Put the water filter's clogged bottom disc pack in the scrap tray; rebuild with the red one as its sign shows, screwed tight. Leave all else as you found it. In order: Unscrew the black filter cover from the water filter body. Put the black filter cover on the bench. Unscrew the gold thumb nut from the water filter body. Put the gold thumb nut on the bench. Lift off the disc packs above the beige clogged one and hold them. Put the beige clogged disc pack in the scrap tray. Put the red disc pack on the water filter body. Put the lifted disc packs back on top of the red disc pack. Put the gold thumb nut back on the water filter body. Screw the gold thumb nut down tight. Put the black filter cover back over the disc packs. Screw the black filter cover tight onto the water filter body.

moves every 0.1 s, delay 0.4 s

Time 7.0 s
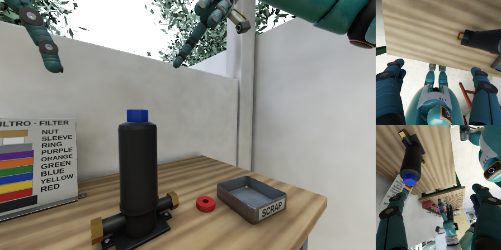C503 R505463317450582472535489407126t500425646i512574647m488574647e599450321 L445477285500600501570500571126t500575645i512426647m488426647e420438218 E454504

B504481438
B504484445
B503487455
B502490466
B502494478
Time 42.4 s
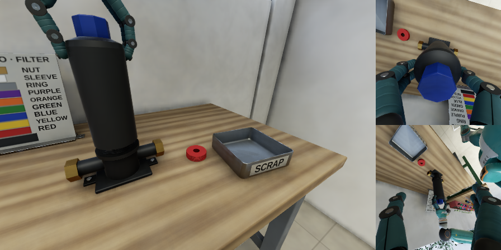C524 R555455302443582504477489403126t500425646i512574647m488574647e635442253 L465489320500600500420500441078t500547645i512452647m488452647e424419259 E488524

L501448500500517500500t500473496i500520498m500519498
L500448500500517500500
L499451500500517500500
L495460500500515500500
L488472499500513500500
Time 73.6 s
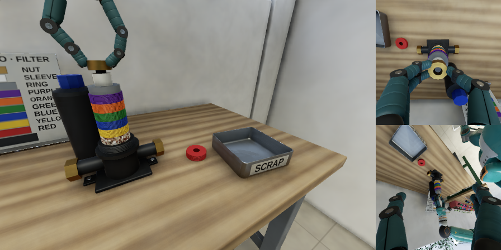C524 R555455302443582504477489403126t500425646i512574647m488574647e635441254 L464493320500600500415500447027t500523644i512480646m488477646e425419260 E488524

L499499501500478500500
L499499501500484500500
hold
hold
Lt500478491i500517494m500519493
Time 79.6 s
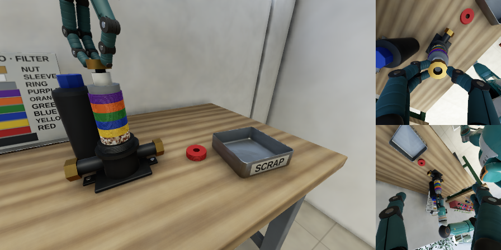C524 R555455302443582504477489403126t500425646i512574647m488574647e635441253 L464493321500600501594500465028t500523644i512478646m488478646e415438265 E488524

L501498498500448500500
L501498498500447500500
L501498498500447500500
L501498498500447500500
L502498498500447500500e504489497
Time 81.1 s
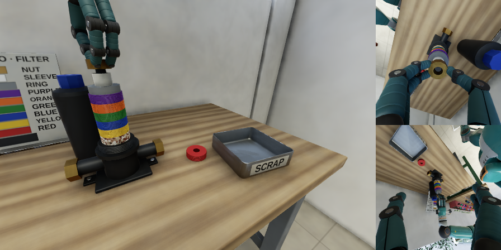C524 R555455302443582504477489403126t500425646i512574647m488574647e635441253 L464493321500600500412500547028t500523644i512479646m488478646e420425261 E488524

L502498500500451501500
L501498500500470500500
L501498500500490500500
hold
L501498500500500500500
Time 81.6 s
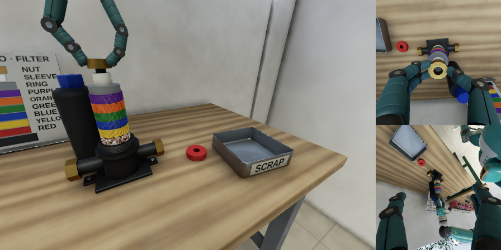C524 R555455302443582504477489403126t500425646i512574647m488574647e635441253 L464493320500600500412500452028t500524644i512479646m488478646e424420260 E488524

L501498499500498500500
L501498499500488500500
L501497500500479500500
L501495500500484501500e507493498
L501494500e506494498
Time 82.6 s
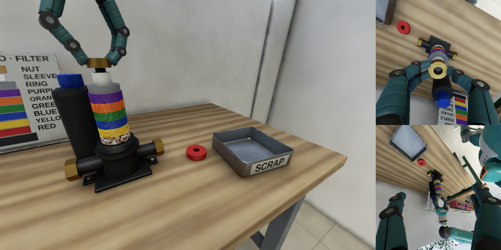C524 R555454302443582504477489403126t500425646i512574647m488574647e635441253 L464493320500600500431500427028t500523644i512479646m488478646e426417259 E488524

L501494499500502500500t500501500i500499500m500499500
L501495499500504500500t500502500i500498500m500498500
L500497499500513500500t500502500i500497500m500497500
L499504499499525501500t500505500i500493500m500493500
L499504500499539500500i500493500
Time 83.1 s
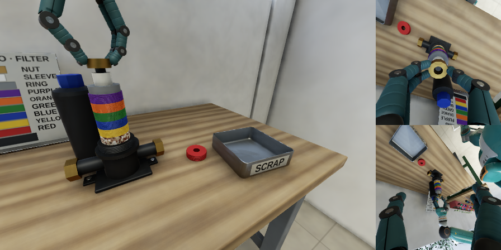C524 R555454302443582504477489403126t500425646i512574647m488574647e635441253 L464492320500600500430500428030t500525645i512478646m488477647e426417258 E488524

L499502500499549500500t500504500
L500500500500552500500
L500500499500553500500m500499500
L500501499500553500500t500501501
L500501500500553499500
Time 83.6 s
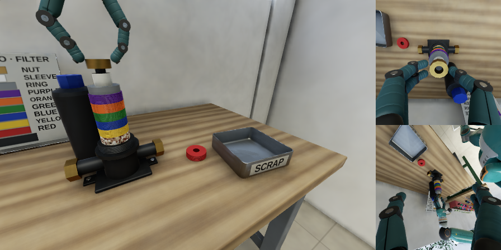C524 R555455302443582504477489403126t500425646i512574647m488574647e635442253 L464492320500600500403500477042t500530645i512471646m488471647e423420260 E488524

L500500500500553499500e496506502
L500500500500553500500
L501499500500554500500
L500500500500554500500
L500500500500553500500
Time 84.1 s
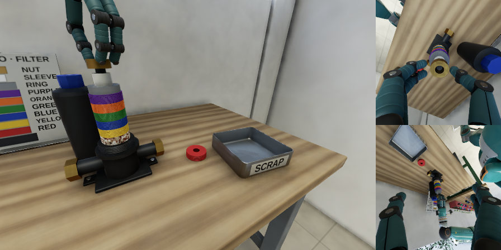C524 R555455302443582504477489403126t500425646i512574647m488574647e635441254 L464492320500600500429500570044t500532646i512470646m488470647e420426261 E488524

L500501500500553500500
L500500500500553499500
L500500500500553499500
L500500500500554500500
L500500500500554500500e499505502
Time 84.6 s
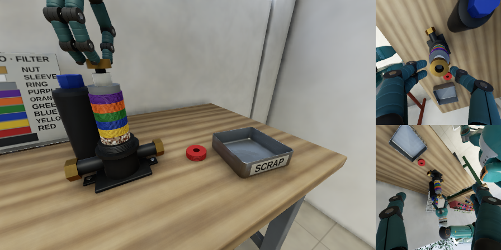C524 R555455302443582504477489403126t500425646i512574647m488574647e635441254 L465492320500600500523500597044t500532646i512470646m488470647e417431263 E488524

L500500500500553500500
L500500500500553500500
L500500499500553499500
L500500500500553499500
L500500500500553500500e500505501
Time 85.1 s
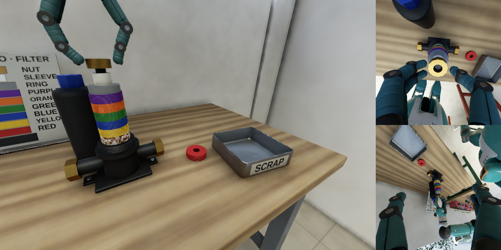C524 R555455302443582504477489403126t500425646i512574647m488574647e635441254 L464492321500600500595500532044t500532646i512470646m488470647e416435264 E488524

L500501500500554500500
L501500500500554500500
L500502500499553500500
L500500500500553499500
L500500500500553499500
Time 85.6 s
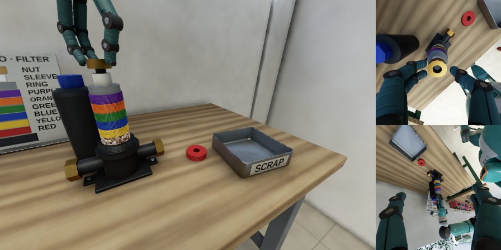C524 R555455302443582504477489403126t500425646i512574647m488574647e635442253 L464493320500600500577500436044t500532646i512470646m488470647e415440265 E488524

L500500500500554500500e500502501
L501500500500552500500t500495500i500504500m500504500
L500500500500542500500t500494500m500505500
L500500500500530500500i500505500m500505500
L500500500500517500500t500494500i500504500m500505500
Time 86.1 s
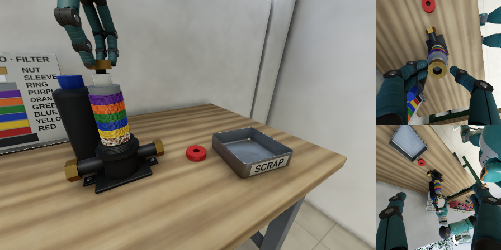C524 R555455302443582504477489403126t500425646i512574647m488574647e635442253 L464493320500600500486500401044t500532646i512470646m488470647e414443266 E488524

L500500500500507500500t500499500i500504500m500505500
Li500504500m500501500
L500500500500501500500i500504500
Li500504500
L500500500500499500500t500492498i500503499m500506499
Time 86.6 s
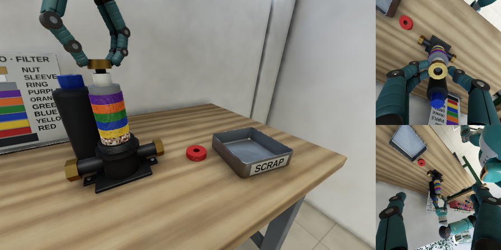C524 R555455302443582504477489403126t500425646i512574647m488574647e635442254 L464493320500600500441500419033t500526646i512476646m488475647e414444266 E488524

L500500500500489500500t500480493i500512496m500516495
L500500500500476500500t500474490i500517494m500520493
L500500500500462500500t500476490
L500500500500452500500i500517494
L500500500500448501500e501492498
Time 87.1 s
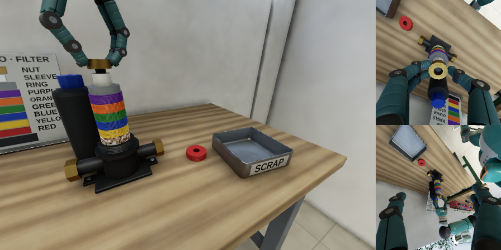C524 R555455302443582504477489403126t500425646i512574647m488574647e635442253 L464493320500600500446500416031t500525646i512478646m488476647e414444266 E488524

L499499500500448501500m500520493
L499499499500448500500t500474489i500520493m500522492
L499500499500447500500t500471487i500522491m500525491
L499500498499447500500t500469485i500525490m500527489
L499499498499447500500
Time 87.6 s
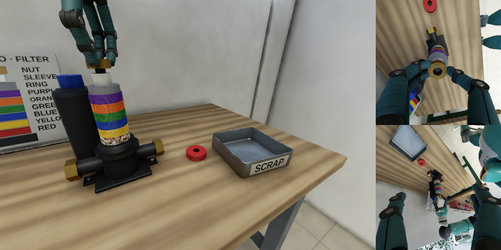C524 R555455302443582504477489403126t500425646i512574647m488574647e635441253 L465493321500600500529501404029t500524645i512479646m488477647e414441266 E488524

L500499497500448501500e502491497
L500499497500448501500
L500500496499447500500
L500500497500447500500
L501499496500448500500e502490498
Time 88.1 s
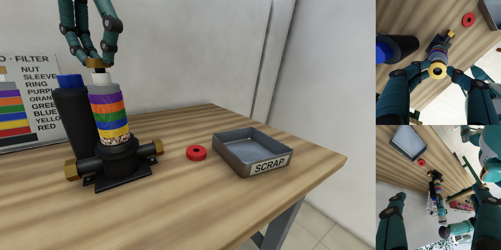C524 R555455302443582504477489403126t500425646i512574647m488574647e635441253 L464493321500600501596501473028t500523645i512478646m488477646e415438265 E488524

L501499496499448500500e502489497
L502499496499447500500
L502499496500448500500
L503499496500448500500
L503499497499448500500
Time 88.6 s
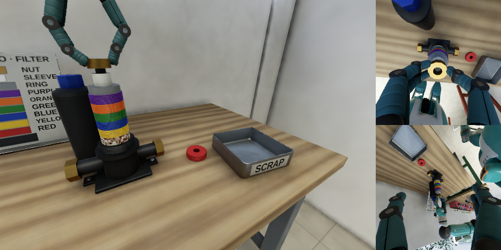C524 R555455302443582504477489403126t500425646i512574647m488574647e635441253 L464493321500600500575500567028t500523645i512479646m488477646e416434264 E488524

L503499497499448500500
L503499498500448500500e505489497
L504499498500448500500
L504499498500448500500
L503499499500447500500
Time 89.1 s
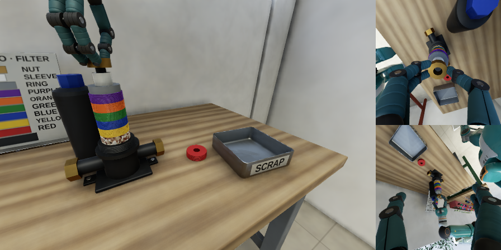C524 R555455302443582504477489403126t500425646i512574647m488574647e635441253 L464493321500600500484500599028t500524645i512479646m488477646e418430263 E488524

L503499499500448500500
L503499500501448500500
L503499500501448500500e509487496
L502499500500447500500
L502499501500451500500
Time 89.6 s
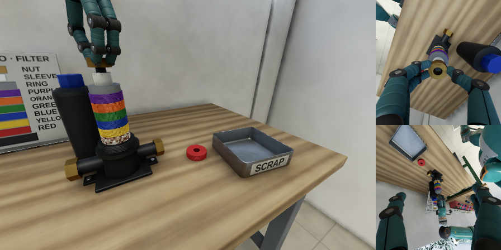C524 R555454302443582504477489403126t500425646i512574647m488574647e635441254 L464493320500600500408500540028t500524645i512479646m488477646e420425261 E488524

L501500501500470500500
hold
hold
L501499500500500500500
hold
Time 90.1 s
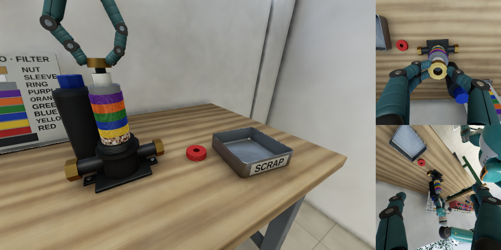C524 R555455302443582504477489403126t500425646i512574647m488574647e635442254 L464493320500600500410500457028t500524645i512479646m488477646e424420260 E488524

hold
L500500501501489500500
L500499501501480500500
L501498501500486500500
L500498501500495500500
L500498500
L500497499
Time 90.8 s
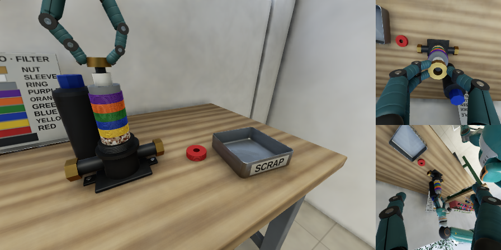C524 R555455302443582504477489403126t500425646i512574647m488574647e635441254 L464493320500600500416500446028t500524645i512479646m488477646e425419259 E488524

L500497499
hold
hold
hold
L500493500
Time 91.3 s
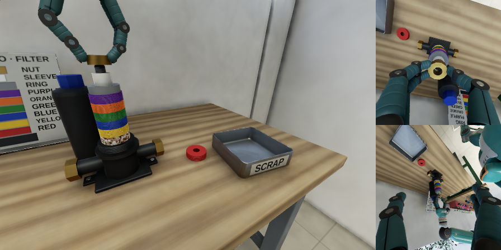C524 R555455302443582504477489403126t500425646i512574647m488574647e635441253 L465491320500600500421500439028t500524645i512479646m488477646e425418259 E488524

L498486499
L489487495500504500500
L478493489500508500500
L466498483500512500500
L458501479499516500500t500469486i500525489
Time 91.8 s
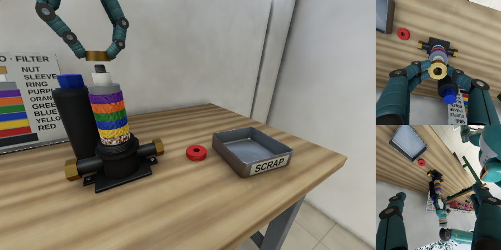C524 R555455302443582504477489403126t500425646i512574647m488574647e635441253 L464488320500600500421500439028t500524645i512479646m488477646e425417258 E488524

L458510479499518500500
L464520482500518500500
L471532486500518500500
L477541489499518500500
L480546490499517500500
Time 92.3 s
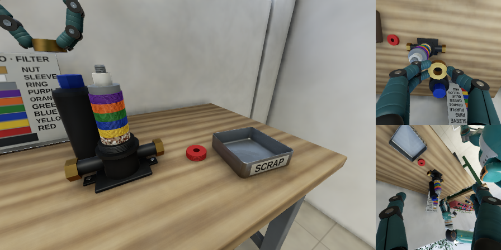C524 R555455302443582504477489403126t500425646i512574647m488574647e635441253 L446488311500600500408500461028t500524645i512479646m488477646e409417248 E488524

L482547491500517500500e486518499
L483547491500518500500e488518500
L484548492500518500500e489520502
L488550494500517500500
L494550496500517500500
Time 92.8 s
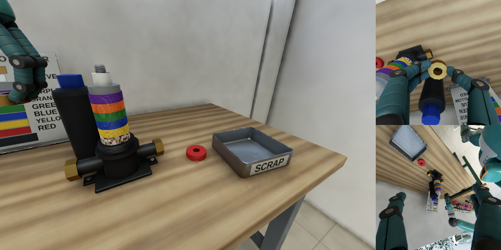C524 R555455302443582504477489403126t500425646i512574647m488574647e635441253 L433511305500600500400500494028t500524645i512479646m488477646e397427245 E488524

L498549498500517500500
L499547499500516500500
L500536500501511500500
L500523500501506500500
L500514500500503500500
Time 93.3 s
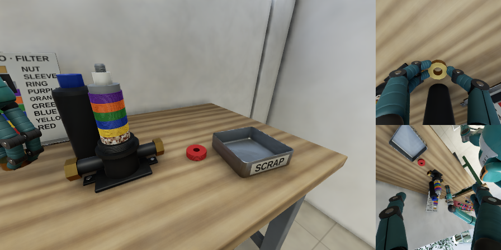C524 R555454302443582504477489403126t500425646i512574647m488574647e635441254 L427538302500600499404500527028t500524645i512479646m488477646e394440250 E488524

L500510500500503500500
L500505500500509500500
L500501500500517499500
L500500500500526499500e499500499
L500500500500532500500
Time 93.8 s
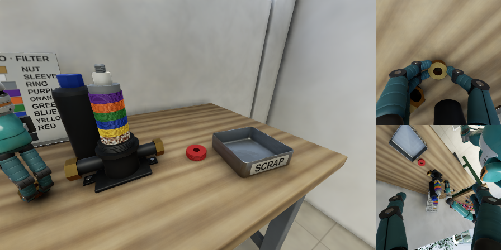C524 R555454302443582504477489403126t500425646i512574647m488574647e635441254 L427551303500600500408500540028t500524645i512479646m488477646e395448254 E488524

L501499500501529500500
L500500500500521500500t500477491i500520492m500520493
L500500500500511500500t500492498i500507498m500507498
L500500500t500501500i500499500m500499500
Lt500502500i500498500m500498500
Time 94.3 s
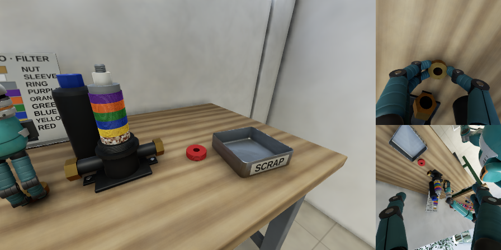C524 R555454302443582504477489403126t500425646i512574647m488574647e635441254 L427552302500600500436500577028t500524645i512479646m488477646e394449253 E488524

L500499500500500500500t500502500i500497500m500497500
Lt500503500i500496500m500496500
Lt500509500i500489500m500490500
Lt500507500i500491500m500492500
Lm500495500
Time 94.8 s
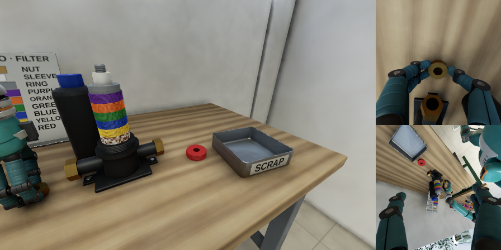C524 R555454302443582504477489403126t500425646i512574647m488574647e635441254 L427552303500600500444500583034t500527645i512476646m488475647e394449253 E488524

hold
hold
hold
L500493500
L500484500t500504500i500496500m500496500
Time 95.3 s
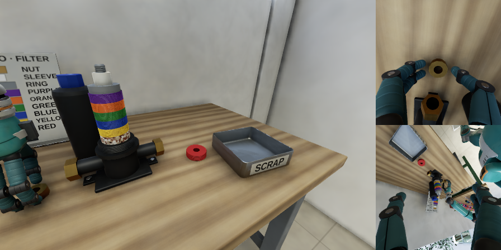C524 R555454302443582504477489403126t500425646i512574647m488574647e635441254 L427552303500600500444500583050t500534645i512467646m488467647e394449253 E488524

L502474502501501498500t500513500i500487500m500487500
L504469504503502495500
L507467507506504491500
L510469508507506488500
L514471511507506487500
L518474513508506486500
